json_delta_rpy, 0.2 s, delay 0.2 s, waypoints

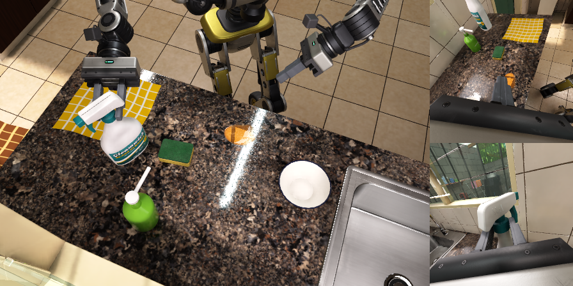R 487 -579 355, 92 -37 -14, -37 -93 1, 32. L 481 -160 265, -11 -73 -67, -81 46 -36, 0. Camera 921 -533 947, -43 19 -88, 39 92 1

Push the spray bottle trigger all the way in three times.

{"right": {"position": {"x": -1.3, "y": 78.8, "z": -0.7}, "rotation": {"roll": 0.5, "pitch": -0.9, "yaw": 17.2}, "grip": 0.00}, "left": {"position": {"x": 21.3, "y": -23.0, "z": 6.4}, "rotation": {"roll": -9.5, "pitch": 7.5, "yaw": 11.5}}}
